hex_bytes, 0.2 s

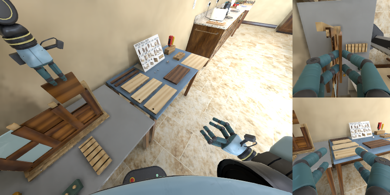R 301 445 192, -58 9 81, 82 7 57, 60, tips 19 -38 131, 19 38 131, -19 38 131, -19 -38 131. L -357 258 308, 1 100 2, 73 0 -68, 0, tips 19 6 130, 19 -10 130, -19 -9 131, -19 7 131. Base. Camera 1464, 0 77 64, 100 0 0

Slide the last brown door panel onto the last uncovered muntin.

80080080080080080075B80080080080080080080080080080080080078E7427BE8197EB7A1FFF800800800800800800800800800800800800800800800
